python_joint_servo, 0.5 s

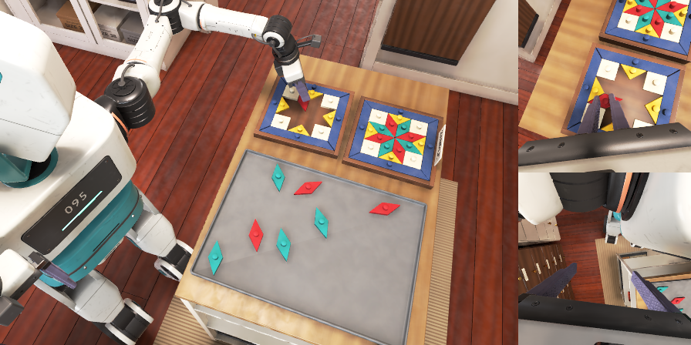R joints 123 51 -70 135 -41 104 -85, 213 -181 226, 0 0 -100, 0 100 0, 128. L joints 93 120 -89 106 -101 74 29, 271 674 49, 28 25 -93, 66 -75 0, 22. Torso joints 314. Base. Camera 599 -67 936, -28 42 -86, 83 56 1
right.servo_j([2.146, 0.883, -1.217, 2.358, -0.722, 1.812, -1.488])
right.gripper.move(0.128)
left.servo_j([1.623, 2.092, -1.559, 1.855, -1.764, 1.300, 0.508])
left.gripper.move(0.022)
torso.move(0.314)
base.move(0.000, 0.000, 0.000)

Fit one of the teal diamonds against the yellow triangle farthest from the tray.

right.servo_j([2.148, 0.883, -1.216, 2.355, -0.720, 1.813, -1.488])
left.servo_j([1.624, 1.960, -1.452, 1.984, -1.780, 1.453, 0.737])
left.gripper.move(0.036)
torso.move(0.313)
